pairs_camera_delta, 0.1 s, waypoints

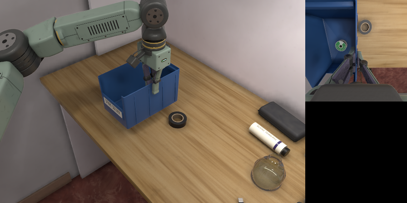R 3 -42 887, 0 74 67, 64 51 -57, 2. Camera 1478, 0 -74 -67

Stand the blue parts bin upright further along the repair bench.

position x=-31 y=-25 z=+48 rotation rx=+0.4 ry=-0.6 rz=-0.2 grip=-2
